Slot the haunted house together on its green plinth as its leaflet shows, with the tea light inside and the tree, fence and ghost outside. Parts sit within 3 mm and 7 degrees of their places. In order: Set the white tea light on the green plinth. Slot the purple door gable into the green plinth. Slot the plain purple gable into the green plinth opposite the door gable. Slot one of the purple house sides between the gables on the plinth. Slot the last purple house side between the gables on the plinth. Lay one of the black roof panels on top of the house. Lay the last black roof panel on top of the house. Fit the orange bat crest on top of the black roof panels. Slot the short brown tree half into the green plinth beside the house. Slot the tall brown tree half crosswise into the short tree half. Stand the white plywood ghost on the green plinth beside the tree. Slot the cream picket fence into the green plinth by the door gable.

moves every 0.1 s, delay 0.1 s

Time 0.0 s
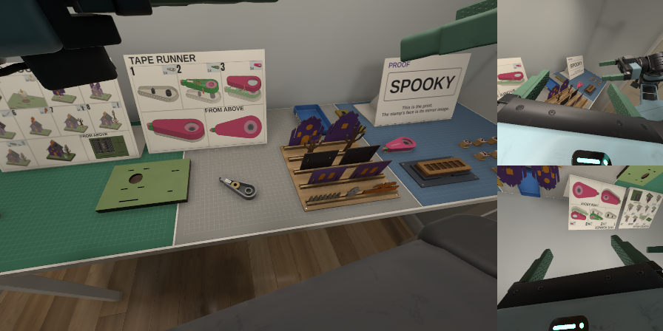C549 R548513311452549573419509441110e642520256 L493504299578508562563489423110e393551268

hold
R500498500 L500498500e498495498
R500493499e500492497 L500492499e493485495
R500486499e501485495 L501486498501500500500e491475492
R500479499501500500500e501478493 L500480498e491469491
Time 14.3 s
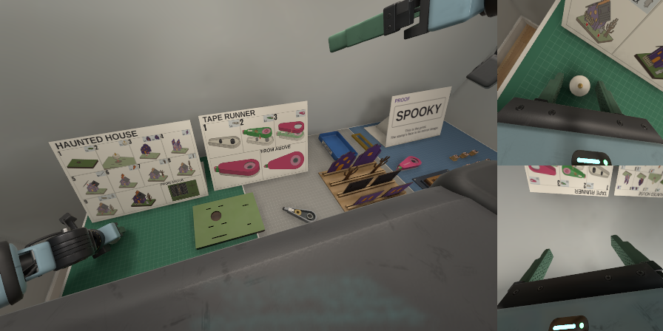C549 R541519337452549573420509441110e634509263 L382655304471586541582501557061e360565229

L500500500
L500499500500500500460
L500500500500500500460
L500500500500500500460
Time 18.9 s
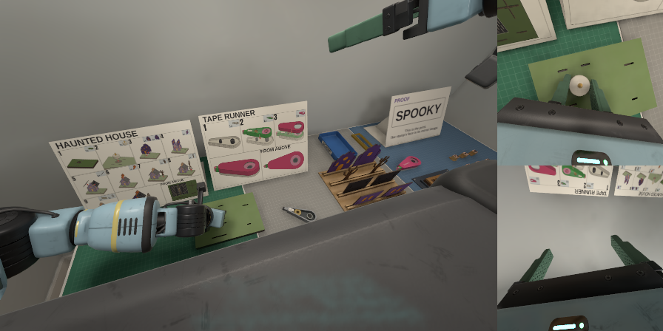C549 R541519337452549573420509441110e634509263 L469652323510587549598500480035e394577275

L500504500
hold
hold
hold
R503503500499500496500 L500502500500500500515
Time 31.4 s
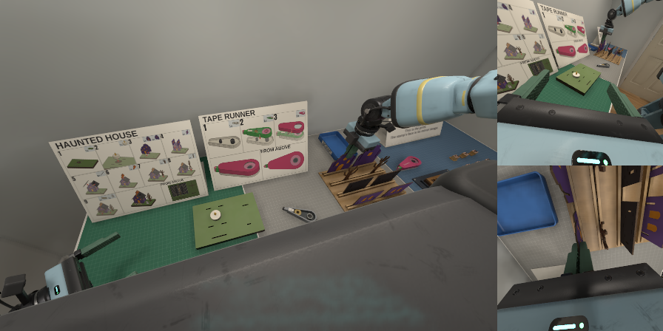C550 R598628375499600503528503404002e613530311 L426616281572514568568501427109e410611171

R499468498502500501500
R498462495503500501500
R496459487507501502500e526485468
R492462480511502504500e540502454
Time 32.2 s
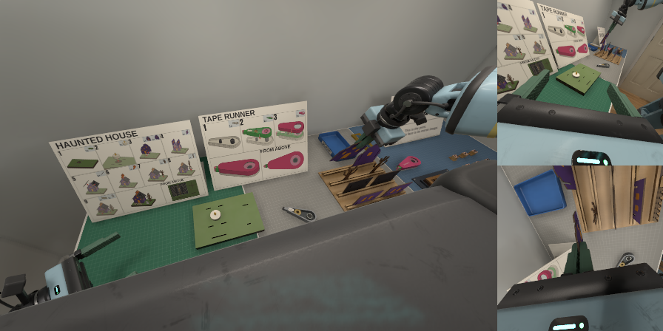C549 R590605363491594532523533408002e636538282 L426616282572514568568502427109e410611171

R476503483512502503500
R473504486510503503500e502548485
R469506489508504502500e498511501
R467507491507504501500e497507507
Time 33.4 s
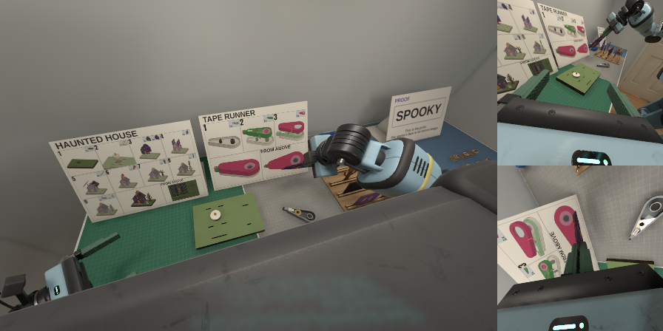C549 R544612350490586551511552415002e618588290 L426616281572514568568501427109e410611170

R446502487494498502500e458509531
R447502484493497501500e463495534
R448501482492496501500e464489534
R449499480491496501500e463485533
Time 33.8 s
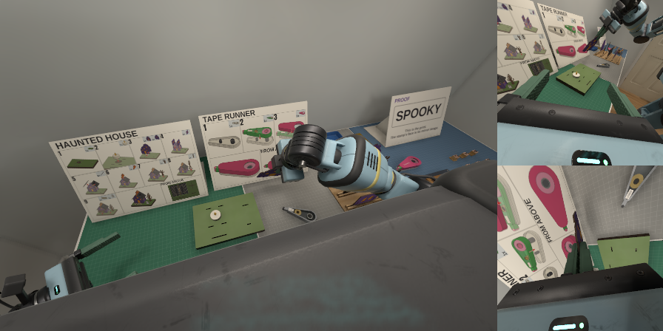C549 R517613343487590541514543411002e595591308 L426616282572514568568502427109e410611171

R450497477490495501500e461482531
R452495474489495499500e459479529
R454494472488496498500e456476527
R455494470487496496500e453472524
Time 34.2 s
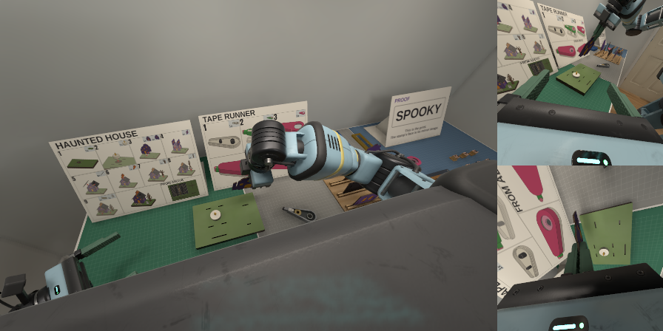C549 R496612332487596525521527406002e577582321 L426616281572514568568502427109e410611171

R456494468487497495500e450470521
R458496468487498494500e449468516
R461501469487498493500e450470510
R470508477490499494500e462484502
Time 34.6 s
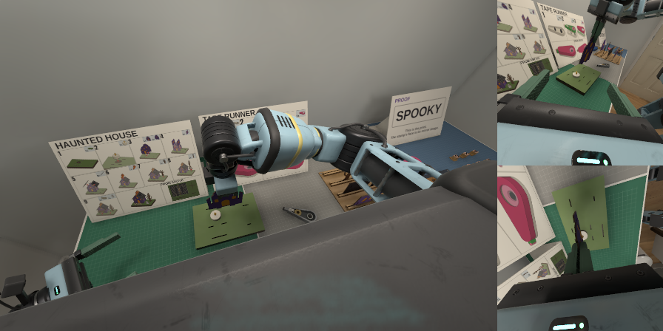C549 R477610318496600506526506404002e555569328 L426616281572514568568502427109e410611171

R481518485494499496500e476502497
R492523492
R498522497499500500500
R500516500
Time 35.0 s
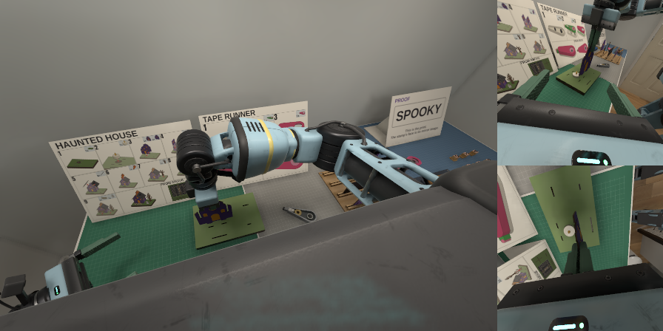C549 R472618313500600500527500404002e548570326 L426616281572514568568501427109e410611171

R500510500
R500506500
R500503500
hold
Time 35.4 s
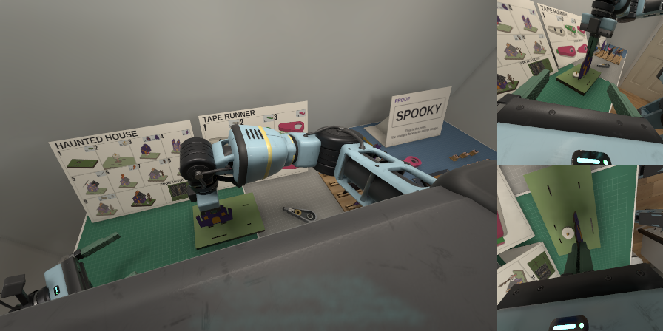C549 R472622313500600500527500404002e549573326 L426616281572514568568502427109e410611171

R500501500
hold
R500500500
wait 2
R499503501501500500500
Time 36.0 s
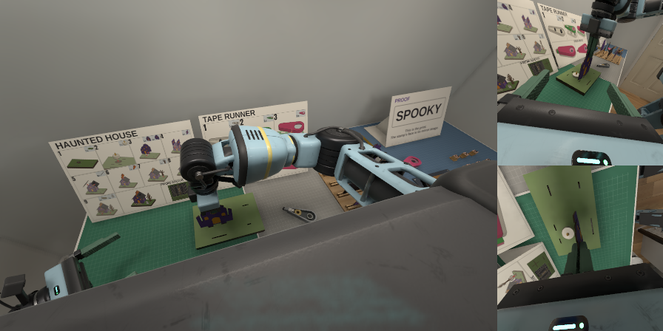C549 R472623313500600500527500404002e549573326 L426616281572514568568502427109e410611171

R498506502502499500500
R498507502
R499505501
R500505500
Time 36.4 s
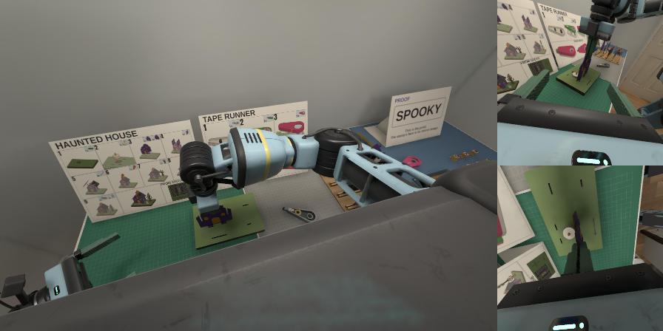C549 R472625314500600501527501404002e548574325 L426616281572514568568501427109e410611171

R500504500
R500504500
R500504500
R500505500
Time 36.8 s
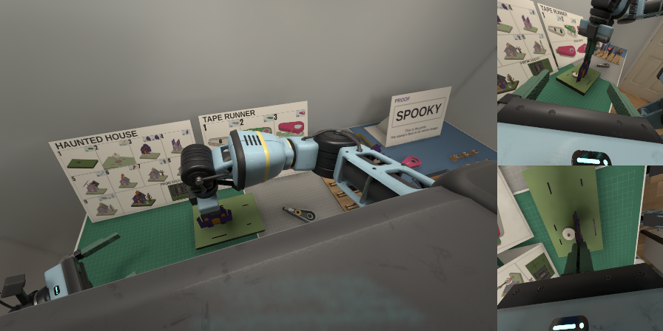C549 R471626314500600501527501404002e548574325 L426616281572514568568502427109e410611171

R500507500
hold
hold
hold
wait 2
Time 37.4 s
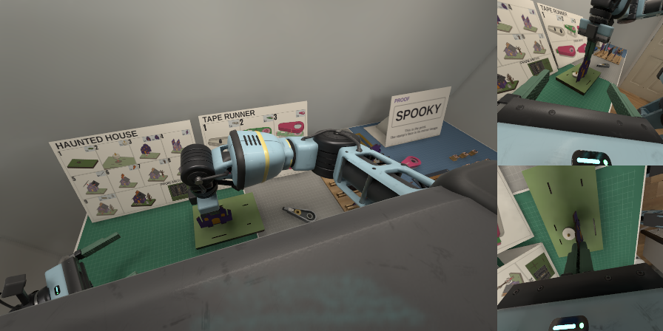C549 R471626314500600502527501404002e548574325 L426616281572514568568501427109e410611171

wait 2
R500503500
R500499500
R500498500
hold
R501501499
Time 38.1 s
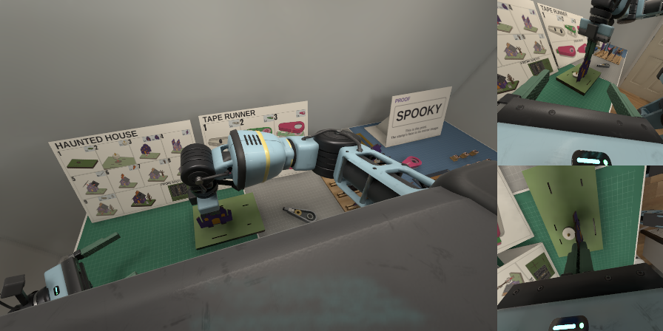C549 R471626314500600501527501404002e548574325 L426616281572514568568502427109e410611171

R501504500
R500506500
R500506500
R500505500
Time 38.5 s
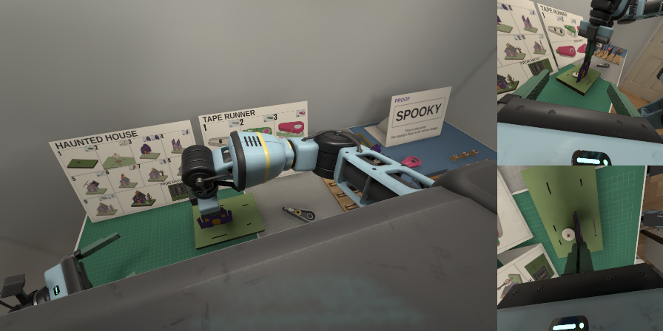C549 R472628314500600501527501404002e548575325 L426616281572514568568502427109e410611171

hold
hold
R500500500
R501500500500500500510
R501500500500500500506
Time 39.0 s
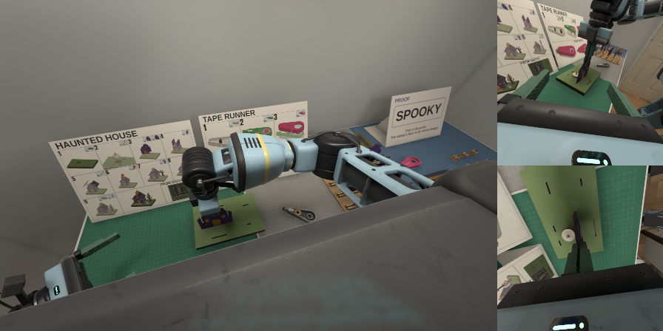C549 R472628314500600501527501404011e548575325 L426616281572514568568502427109e410611171

R500498500
R500488500
R500476499
R500467500
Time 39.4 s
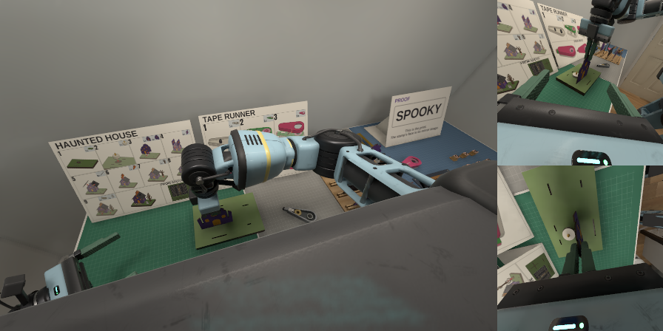C549 R472623314500600501527501404007e548573326 L426616281572514568568502427109e410611171

R501464500501500500500
R508468504503500501500
R518475511505500503506
R532483519507499504500
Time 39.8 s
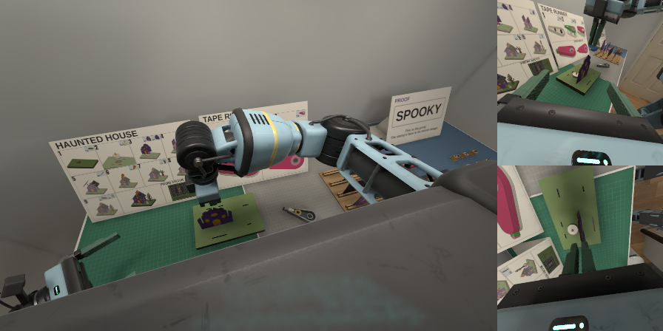C549 R476609316497600506527506404013e552566328 L426616281572514568568502427109e410611171

R542489524510499505500
R546494526511499505500
R547496527510500504503
R547497526510500502500
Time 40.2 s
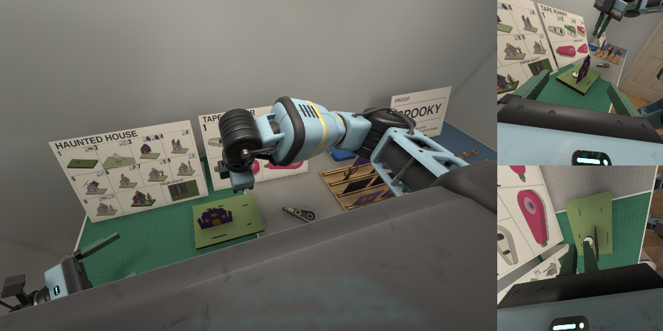C549 R495605327490597521527523407016e576563328 L426616281572514568568502427109e410611171

R548497526510499502503
R548497526508499501500
R549496526507500500504
R548497525507501499500
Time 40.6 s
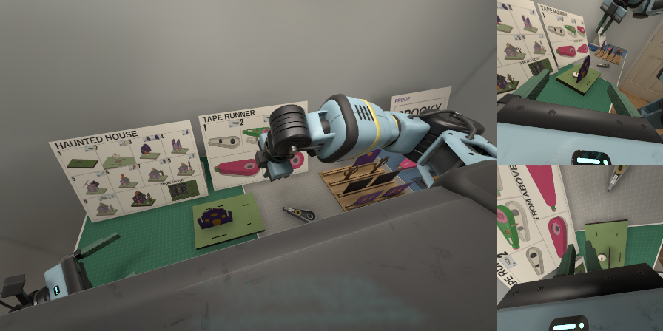C549 R516604339488593534528536411023e600560320 L426616281572514568568502427109e410611171

R548497525506501498503
R549497524504500498500
R550497524503501497500
R551498524503501496500
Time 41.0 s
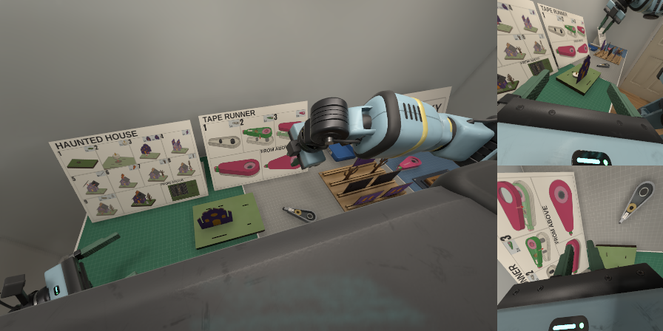C549 R535602348490591540528541413026e614557311 L426616281572514568568502427109e410611171

R550498524502501495500
R549498523500501495500
R549498522499501495500
R551499522498502494500
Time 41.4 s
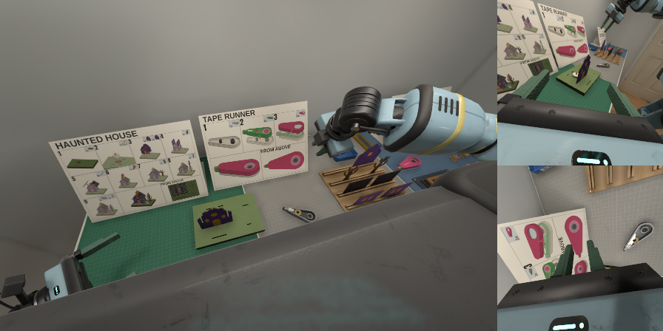C549 R557602359497591541530540413026e625553300 L426616281572514568568502427109e410611171

R551499522496502494500
R551500522495502494500
R551500521494502494500e504493495
R550501520493502494500
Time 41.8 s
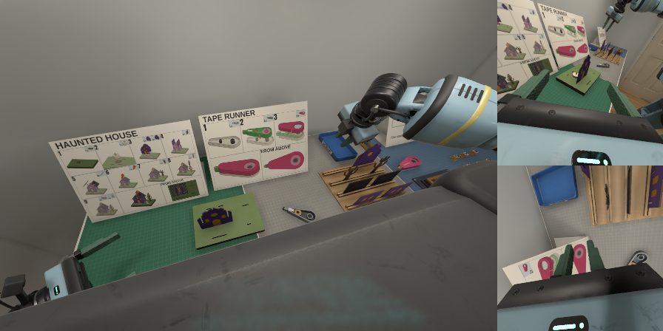C549 R580601368507593535530532410026e630550294 L426616281572514568568502427109e410611171

R551501520492502493500
R551503519490502493500
R550504520489502493500
R549508519489502494500
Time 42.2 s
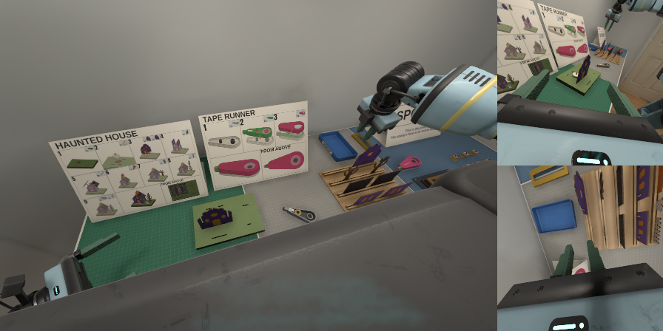C549 R605602378518596519530513406026e627550297 L426616281572514568568502427109e410611171

R548512517490502494500
R540520514492501494500
R530526510494501496500
R519527506
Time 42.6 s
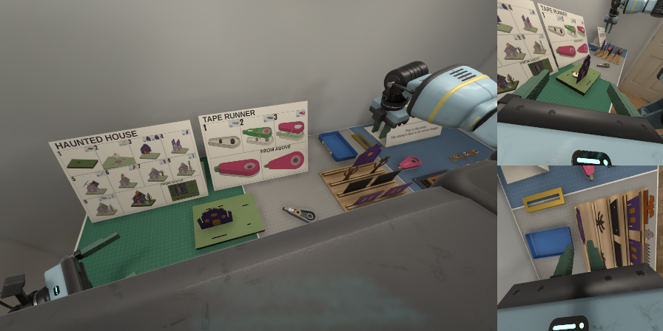C549 R623611384525597506528499404026e621553305 L426616281572514568568501427109e410611170

R510521503
R504514501500500499500
R501507501
R500504501
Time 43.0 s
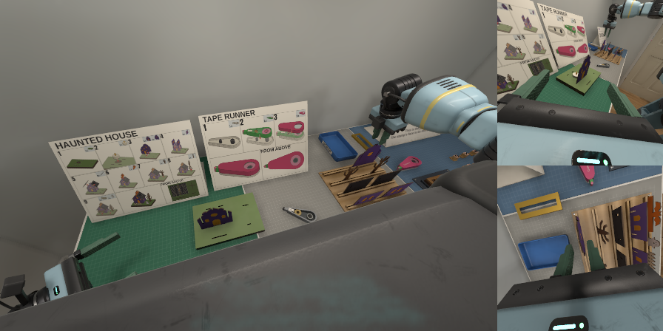C549 R626617385525597505528498404026e620555306 L426616281572514568568502427109e410611171

hold
hold
hold
R502507500
R503515501500499499500
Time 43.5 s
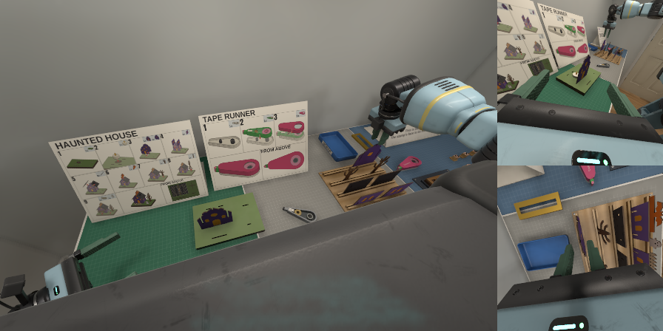C549 R626618385526597505528498404026e619555306 L426616281572514568568502427109e410611171

R505520501
R506521502
R505519501
R503514501
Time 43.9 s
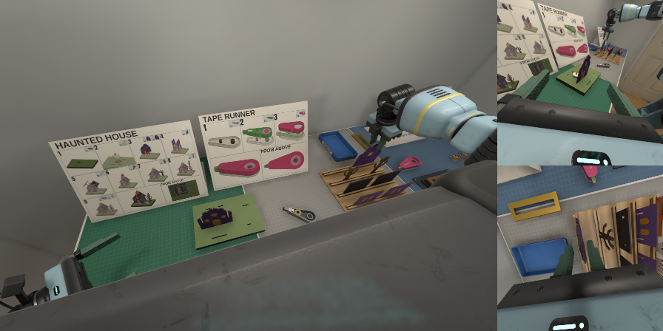C549 R628627386526596505529497404026e617559307 L426616281572514568568501427109e410611170

R502508500
R501503500
hold
R500499500500500500474
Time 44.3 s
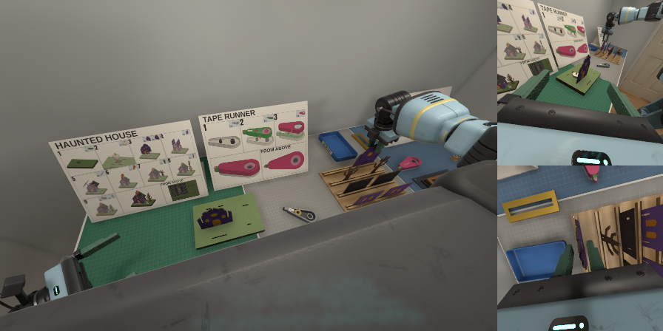C549 R629630386526596505529497404026e617560307 L426616281572514568568502427109e410611170

hold
R500500500
hold
hold
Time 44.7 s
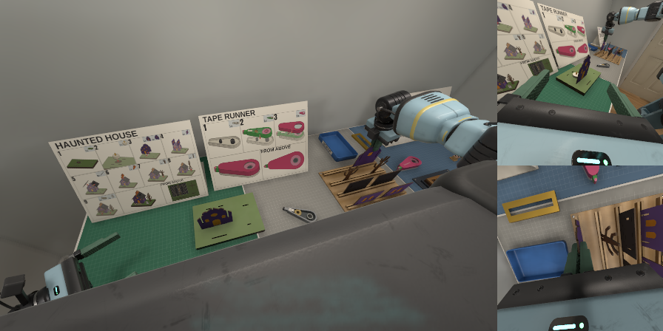C549 R629629386526596505529497404003e617559308 L426616281572514568568502427109e410611171

hold
R500490501
R498480500501500500500
R491473498503500501500
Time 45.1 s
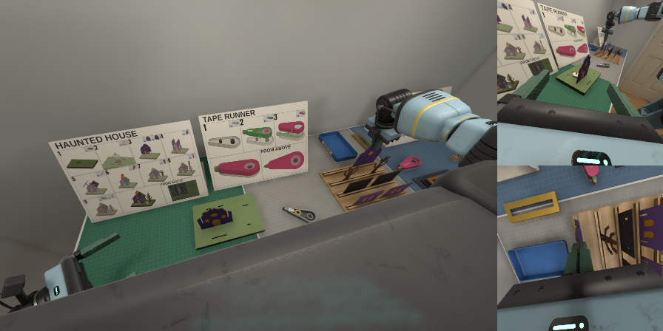C550 R629626386527596505529497404002e617559307 L426616281572514568568501427109e410611170

R482472495505499503500
R469475491508499504500
R458480487510498505500
R451485485510498506500
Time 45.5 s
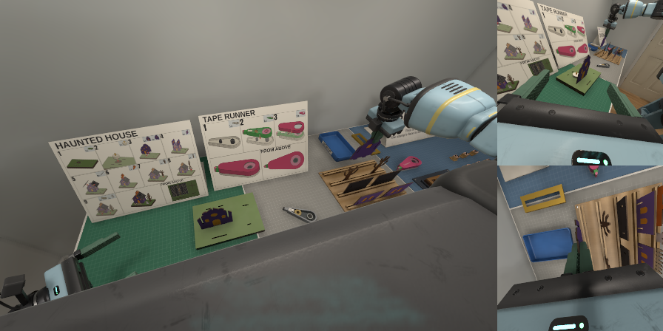C549 R618615383523596515530508405002e624554301 L426616281572514568568502427109e410611171

R449488484510498507500
R448490484510498507500e509493488
R448491485509498507500
R449492485507499507500
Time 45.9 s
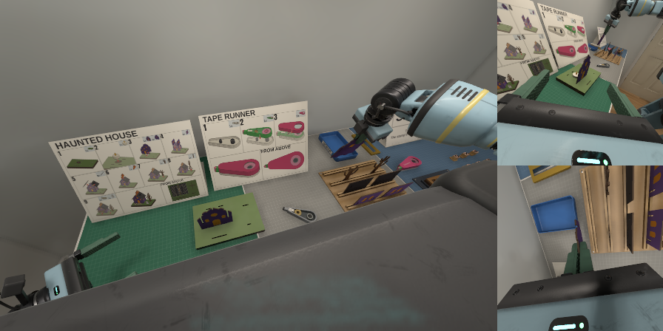C549 R593609375512594533531528409002e630551293 L426616281572514568568502427109e410611171

R448493484506499506500
R448494484505498506500
R449495484504498506500
R448496483503499505500
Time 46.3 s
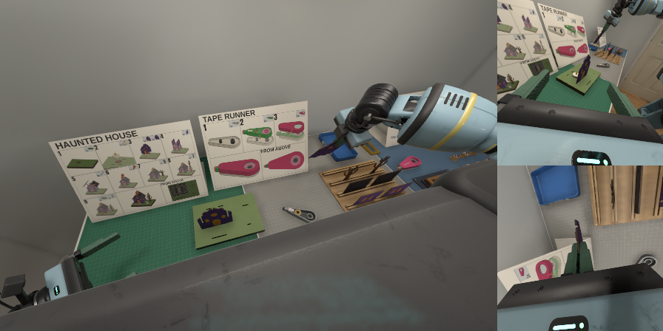C549 R574607369504592540530537412002e629552295 L426616281572514568568501427109e410611171

R448496483502499505500
R448497483501499504500e482505521
R449498483500499503500e478505524
R449498484499499503500e474507526
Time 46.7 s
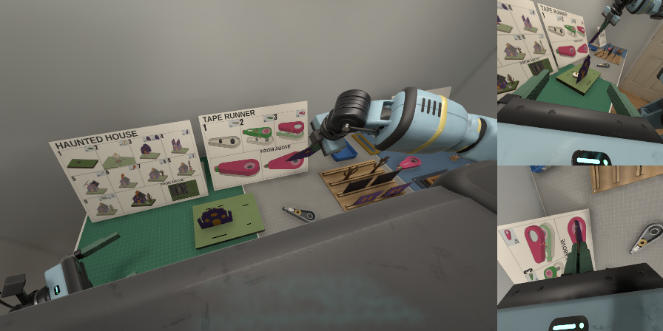C549 R551605362497591542529541414002e623555302 L426616282572514568568502427109e410611171

R449500482498499503500e469509527
R449500482497500501500e464509528
R449501482496500500500e459508528
R450502483496500499500
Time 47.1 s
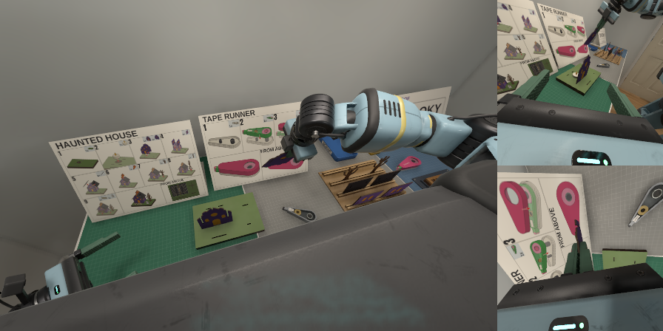C549 R525605353494592538528538412002e604559317 L426616282572514568568502427109e410611171

R451503482495500498500
R451503482494501497500
R451503482494501495500
R451504482493501494500
